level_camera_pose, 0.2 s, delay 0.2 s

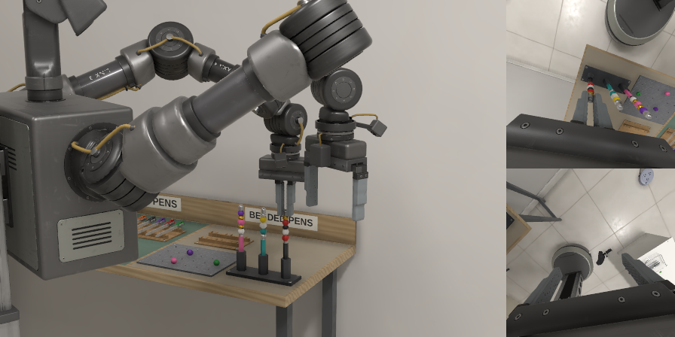R 139 362 1344, 0 100 0, 59 0 -81, 110. L 69 473 1720, 0 100 0, -93 0 38, 11. Camera 640, 0 21 98, 100 1 0
R535591586500600500559500419110 L517618680500600500407500538011

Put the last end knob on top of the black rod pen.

L517618680500600500409500542026
